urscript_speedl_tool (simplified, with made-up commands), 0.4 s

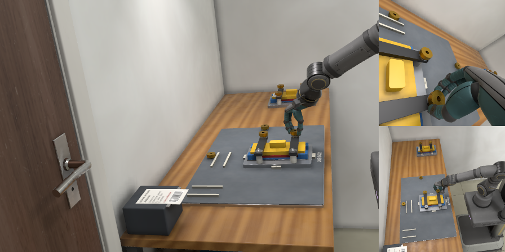R 267 503 1339, 0 100 -1, -44 1 90, 22, tips 13 22 104, 20 57 106, 5 57 105. Base. Camera 1338, -4 31 95, 99 14 0

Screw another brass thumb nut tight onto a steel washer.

speedl(in_tool([-0.001, 0.000, 0.000, 0.00, 0.00, 1.91]), a=5)
rq_move(234)
set_thumb([0.000, 0.000, 0.000])
set_index([0.000, 0.000, 0.000])
set_middle([0.000, 0.000, 0.000])
set_base([0.000, 0.000, 0.000])
